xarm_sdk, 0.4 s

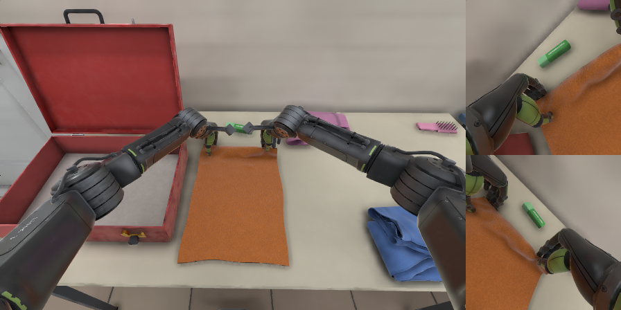R 641 -113 56, 1 0 -100, 99 14 1, 0, tips 14 39 124, 22 53 126, 3 53 126, -13 47 122, -28 49 110. L 673 78 18, -1 0 -100, -98 18 1, 42, tips 15 -18 124, 21 -75 126, 4 -76 126, -13 -76 122, -28 -78 109. Base. Head 0 48. Camera 104 0 610, 67 0 -74, 0 -100 0
right.set_servo_cartesian([640.9, -112.9, 55.9, 179.4, -0.1, 97.9])
right.set_gripper_position(0)
right.move_thumb(14.1, 39.0, 124.2)
right.move_index(21.6, 53.0, 126.1)
right.move_middle(3.3, 53.2, 126.0)
right.move_ring(-12.8, 46.7, 122.0)
right.move_little(-28.1, 48.6, 109.6)
left.set_servo_cartesian([673.1, 78.1, 18.4, 179.2, 0.0, -100.1])
left.set_gripper_position(372)
left.move_thumb(15.1, -18.3, 124.1)
left.move_index(20.8, -75.1, 125.6)
left.move_middle(3.7, -75.7, 125.7)
left.move_ring(-12.5, -76.0, 121.8)
left.move_little(-27.6, -77.5, 109.3)
base.move(0.0, 0.0, 0.0)
head.move(0.1, 47.9)

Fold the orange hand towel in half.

right.set_servo_cartesian([640.9, -112.7, 56.0, 179.4, -0.1, 97.9])
right.move_thumb(21.6, 81.4, 98.9)
right.move_index(18.5, 27.4, 112.9)
right.move_middle(4.9, 39.1, 118.3)
right.move_ring(-12.8, 46.7, 122.1)
right.move_little(-28.0, 48.6, 109.6)
left.set_servo_cartesian([673.1, 78.0, 11.5, 179.2, 0.0, -100.1])
left.set_gripper_position(377)
left.move_thumb(15.2, -18.1, 124.9)
left.move_index(21.0, -75.7, 125.6)
left.move_middle(3.8, -75.6, 125.8)
left.move_ring(-12.5, -76.2, 121.8)
left.move_little(-27.5, -77.7, 109.3)
